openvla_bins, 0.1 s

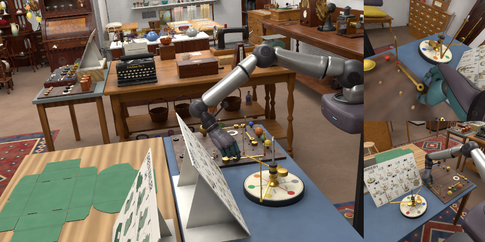R 211 138 1511, 38 79 48, 47 28 -84, 23, tips 15 20 124, 15 73 125, 7 43 74, -10 40 66, -21 39 59. Base. Camera 736, -9 -93 -36

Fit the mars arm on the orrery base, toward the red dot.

128 129 128 128 128 128 61 128 128 128 128 128 128 128 128 128 128 128 128 128 128 128 128 128 128
